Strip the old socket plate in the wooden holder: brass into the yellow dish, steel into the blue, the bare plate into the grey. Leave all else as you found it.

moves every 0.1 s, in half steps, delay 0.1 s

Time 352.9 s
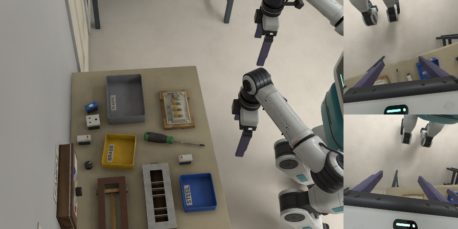C553 R595758518500600500493500400128e628724577 L572774437500600500493500400128e614719375

hold
B503500501
B513500502
B525500505
B537500507
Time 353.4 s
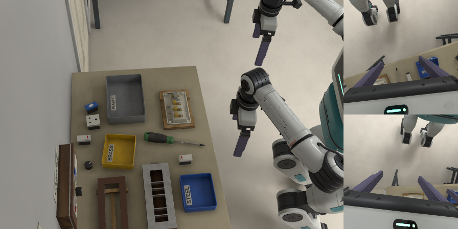C553 R592758517500600500493500400128e625724577 L569774436500600500493500400128e612719375

B546500509
B554501510
B559501511
B562501512
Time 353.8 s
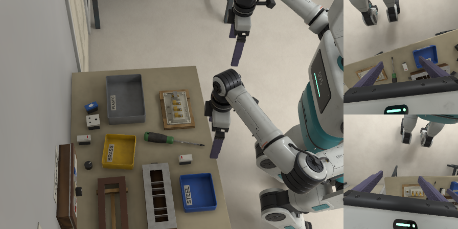C553 R569758516500600500496500400128e603724576 L548774434500600500496500400128e595719374

B562500512
B560500511
B555501510
B547501509
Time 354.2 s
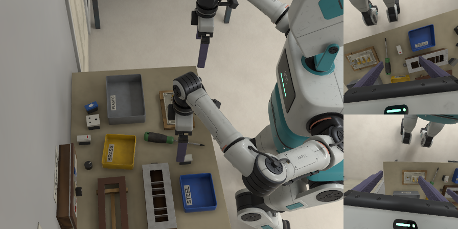C553 R540758513500600500500500400128e571724574 L522774430500600500500500400128e571719372

B538500508
B527500506
B516500503
hold
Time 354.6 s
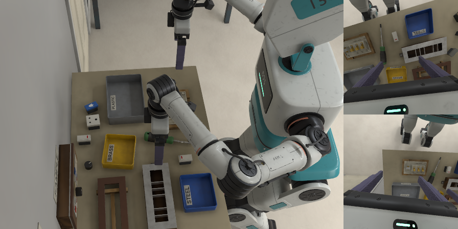C553 R523758510500600500502500400128e551724572 L508775427500600500502500400128e556719370

hold
hold
hold
hold
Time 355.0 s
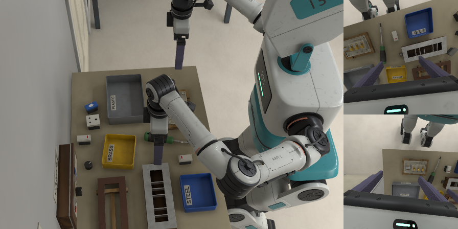C553 R523758510500600500502500400128e550724572 L508774427500600500502500400128e555719370

hold
R497498494492500499460e507494509 L503502506500478500460
R493494487484500501460e515492517 L507506513500454500460
R492490481476500500460e520492524 L510510519502432502460
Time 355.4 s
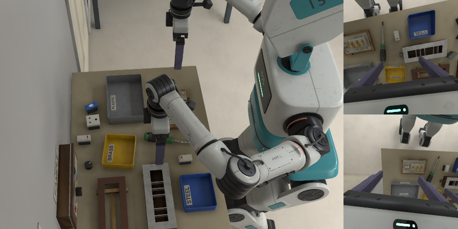C553 R522758509500600496502496400128e550723573 L508775428500600500514500401128e555718370

R490488475468500499460e522498528 L512512523502418502500
R488486473466500499460e518510528 L512510525502412500500
R486486473466500499468e512522525 L512512527502410500460
R486484473466500499500e510524523 L512512525502410502460
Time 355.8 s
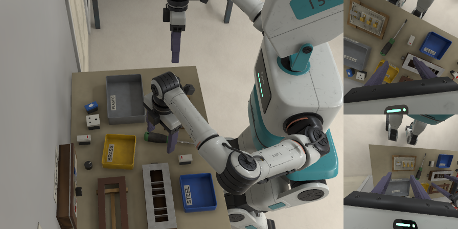C553 R520755504501596473502473404057e555723578 L510777434499600500570501428088e555716372

R488484473466500501500 L514512523502410502460
R488484473464500501500 L514510525504410500460
R486484475466500499500 L512512525504410500475
R486482475466500499500e505538514 L512512525504410500500e503480516
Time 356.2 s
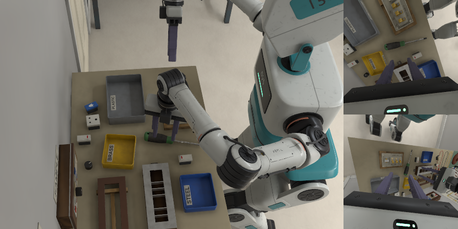C553 R517751498501586448502448414056e557729584 L513780439497600501599503490042e555713374

R488484475468500499500 L514512525504410500500e505476516
R491488483474500500500 L514510525504408500500e503478516
R495490488482500500500 L512512525504408502500e503480516
R497494492490500499500 L512512523504410502500e504480518
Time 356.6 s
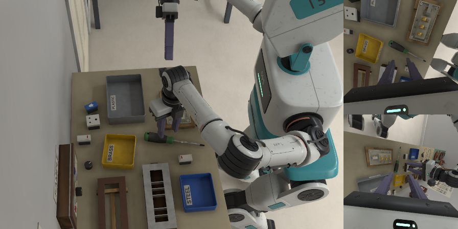C553 R515748493501573431502431427056e558736587 L516782445496600501582503557042e555708378

R498498498 L512514523506412501500e504480520
L512528523506412501500
L510544523504420500500
L505554514502448500500
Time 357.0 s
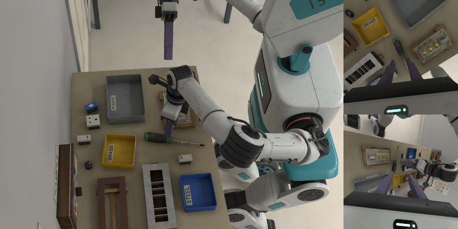C553 R515747493502571429501429429056e558738587 L519788450495600501529501596042e556704383

L501552506502478500500
L500532500
hold
L500500500
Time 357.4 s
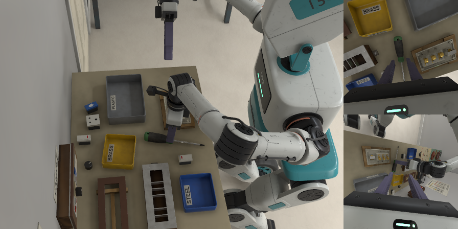C553 R514747493502571429501429429056e558738587 L519797451494600501512500599042e553706386

hold
L500504500
L500522500
L500542498
L498548498
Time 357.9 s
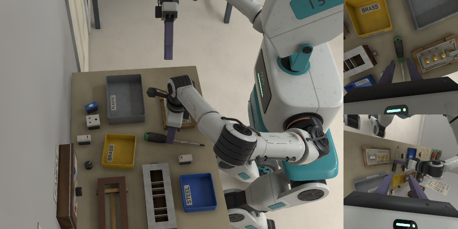C553 R515747493502571429501429429056e558738587 L519800451494600501513500599042e553707386

L498540500
L498522502
L500508500
L500500500
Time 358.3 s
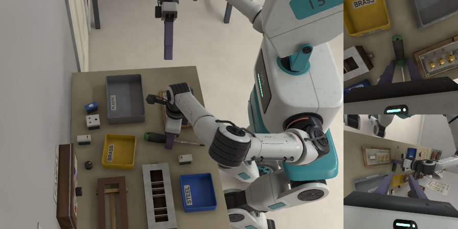C553 R514747493502571429501429429056e559738587 L519807451495600501513500599042e550711387

L500498500500498500460
L500498500500498500460
L500500500500500500460
L500500500500500500462
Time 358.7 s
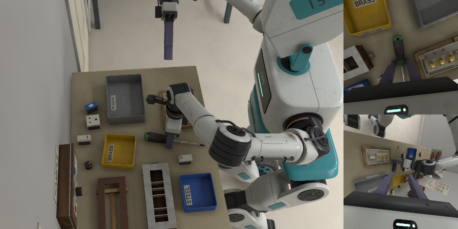C553 R515747493502571429501429429056e558738587 L519807451494600501512500599028e550711387

hold
hold
L500498500
L500486500
L500468500e512478501
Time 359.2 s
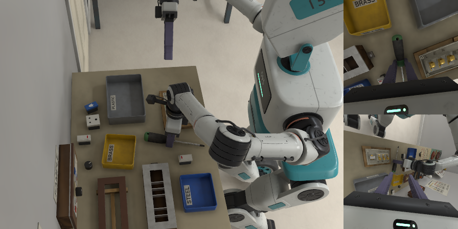C553 R514747493502571429501429429056e558738587 L519807451495600501512500599026e550711387

L502450500e516472497
L502440500
L500448500
L500464500
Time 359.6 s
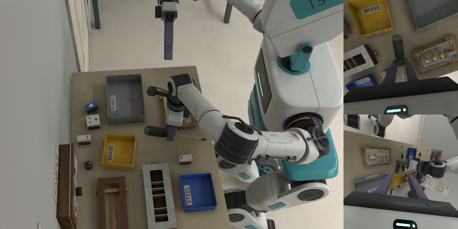C553 R515747493502571429501429429056e559738587 L519795451494600501512500599026e553706386

L500482500
L500494500
hold
hold
L497484508503512506500
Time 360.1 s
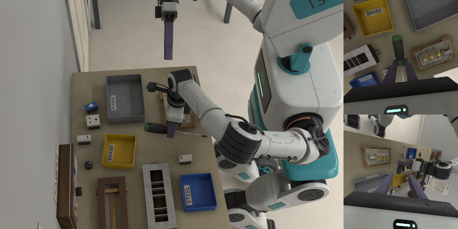C553 R515747493502571429501429429056e559738587 L519792451495600501512500599026e555704386

L495468516509526511500
L492456521517538513500
L492454527521546516500
L491460531523548518500
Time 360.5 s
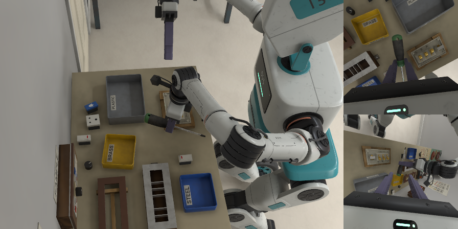C553 R515747493502571429501429429056e559738587 L518786454488599510530494595026e557704381

L493470534522550520500
L491476531522550520500
L493478532523550518500
L496478530521550518500e503536468
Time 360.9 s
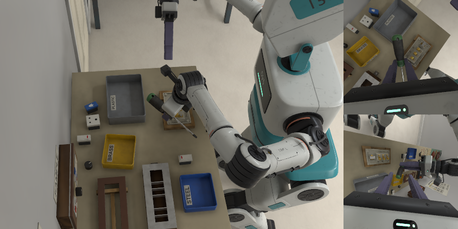C553 R515747493502571429501429429056e559738587 L516779461482593532565487575026e559709371

L496478530520548520500e502536472
L495478532522548520500e498540476
L497478530523550518500
L498476528523550518500
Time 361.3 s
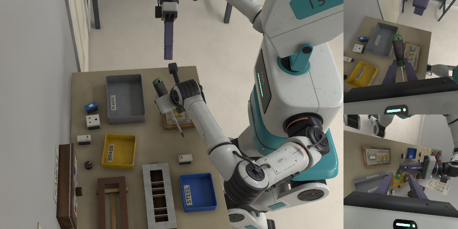C553 R515747493502571429501429429056e559738587 L515774468485584553589489543026e559718365

R500502498 L500478528521548518500
R501512488 L500482522517538515500
R500524476 L499488516513528511500
R499534466 L499494508507514507500
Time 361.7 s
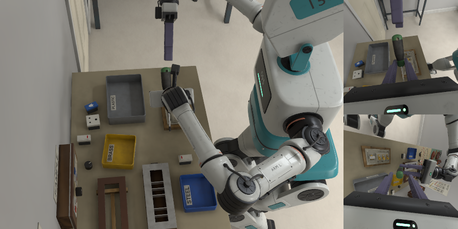C553 R515748492502571429501429429056e558738587 L515769474496573568600497509026e556728364

R499540462
R501540460
R501540462 L500500500500500500500
R501534466
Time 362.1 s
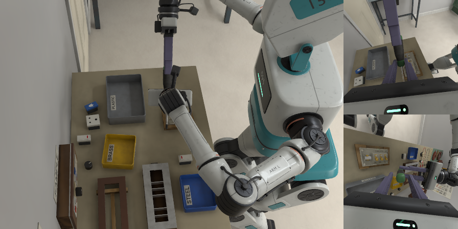C553 R515757483502571429501429429056e555741584 L515768475498571571600500502026e555730364

R500526474500500502460
R501514486500500502460 L500498500
R500504496500500500460
hold
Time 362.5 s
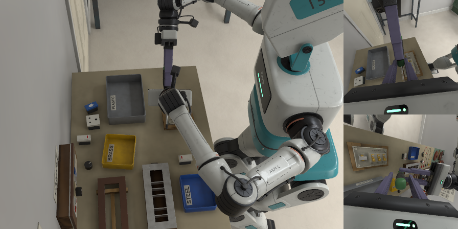C553 R515763478501571429502429429056e554743582 L515768475498571571600500502026e555730364

R500498500500500500460
R500498500500500500470
hold
hold
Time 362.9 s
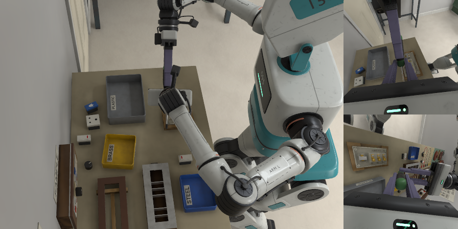C553 R515763478501571429502429429029e553743582 L515768475498571571600500502026e555730364

hold
hold
L500502500500500500520
hold
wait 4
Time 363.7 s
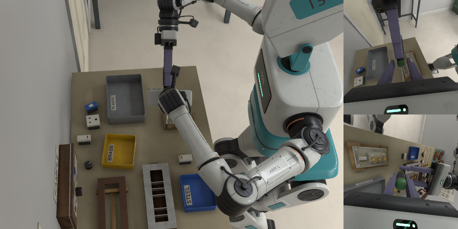C553 R515762477501571429502429429029e553743582 L515768475498571571600500502046e555730364

L501490492
L500474476
L506468456502500500504
L519474441508498501500
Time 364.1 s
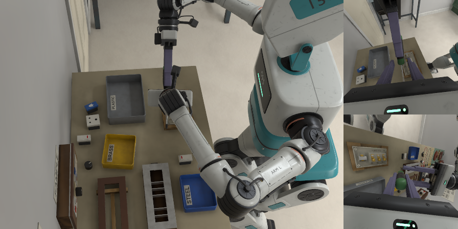C553 R515762478502571429502429429029e553743582 L515765471498571571600500502050e557730363

R502500500502508496500 L531500440514494501500
R504496502507520493500 L544536454520490500500
R505494506513534487500 L547564468522490500500
R509494511518544481500 L542576475522492502500
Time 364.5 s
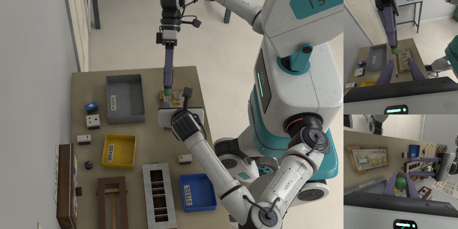C553 R515762478497573432491432427029e554742583 L523768460493561579600500508050e570736349

R509492513520550480500 L532570483516494501500e559536465
R511490513520552478500 L517556491
R511490513518554477500 L506538497502500500500
R511492513520554478500e498444478 L502518498
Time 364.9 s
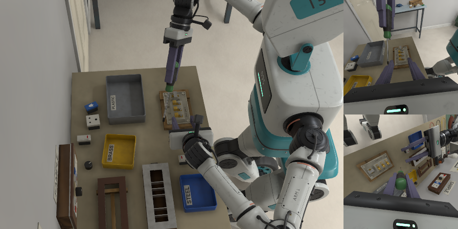C553 R517760481486584448453448429029e554732581 L528782457490553584599500512050e582745341

R513490513520554478500
R515490513520554480500
R515490515520554480500
R515490515520554478500
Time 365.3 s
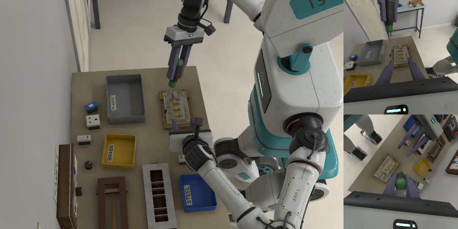C553 R520758484483593468420468450029e553720575 L529783457489553584599501512050e582746341

R517490513520552478500
R517490513520552480500
R519490512520554480500
R521494512520554478500e500466456
